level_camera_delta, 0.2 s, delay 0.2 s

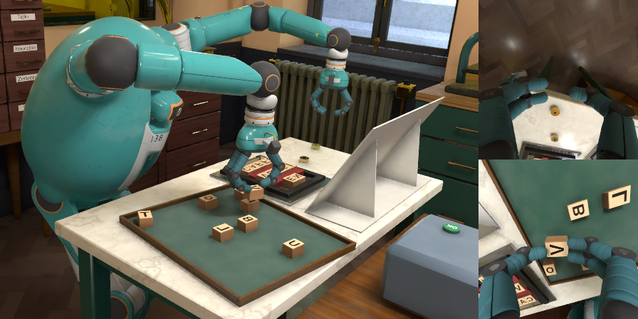R 58 453 1060, 0 100 0, -88 0 -47, 27, tips 0 -24 130, 12 20 131, -12 20 131. L 313 442 1667, 0 100 1, 92 1 -39, 28, tips 0 23 130, 12 -22 131, -12 -22 131. Base. Camera 523, 2 34 94, 100 -6 0

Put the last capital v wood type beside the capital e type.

R555503599500592499486t500510495i500492497m500492497 L500501500500500500499t500501500i500500500m500500500 B500500500
